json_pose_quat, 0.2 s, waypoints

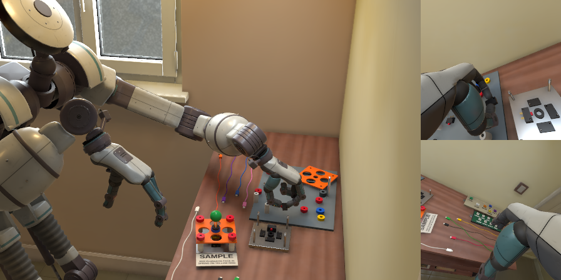R 618 -330 320, 0 0 -100, 100 0 0, 119, tips 21 -14 152, 30 130 154, 6 130 155. L 836 210 62, 4 -6 -100, -90 -43 -1, 5, tips 24 -39 134, 27 -73 136, 9 -56 79. Base. Camera 1216 -1279 1059, -35 82 -45, 92 40 1
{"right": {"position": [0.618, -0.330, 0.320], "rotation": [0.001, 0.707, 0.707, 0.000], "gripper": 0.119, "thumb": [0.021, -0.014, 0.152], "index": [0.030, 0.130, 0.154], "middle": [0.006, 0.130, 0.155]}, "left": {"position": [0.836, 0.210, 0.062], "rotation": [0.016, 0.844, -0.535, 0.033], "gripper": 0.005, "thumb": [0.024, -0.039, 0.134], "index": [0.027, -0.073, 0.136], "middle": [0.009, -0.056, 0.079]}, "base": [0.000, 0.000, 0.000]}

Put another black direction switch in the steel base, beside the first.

{"right": {"position": [0.618, -0.331, 0.319]}, "left": {"position": [0.832, 0.161, 0.072], "rotation": [0.021, 0.815, -0.579, 0.028], "gripper": 0.000, "thumb": [0.025, -0.044, 0.132], "index": [0.028, -0.069, 0.134], "middle": [0.009, -0.055, 0.079]}}
